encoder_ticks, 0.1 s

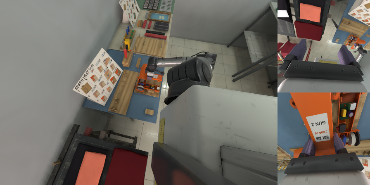R joints -52 41 26 116 47 -74 1, 147 -522 972, 0 -1 -100, 4 100 -1, 51. L joints 124 32 -94 101 121 -99 70, 454 118 1521, 0 0 -100, 0 -100 0, 94. Torso joints 587. Base. Head -80 69. Camera 170 -55 1710, 6 -36 -93, -98 -17 0
1453,2517,2348,3363,2585,1205,2062,51,3458,2416,979,3193,3424,926,2840,94,587,0,0,2048,1138,2829

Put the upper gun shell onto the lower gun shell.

1477,2492,2293,3422,2531,1177,2128,42,3458,2416,979,3193,3424,926,2840,94,587,0,0,2048,1139,2829
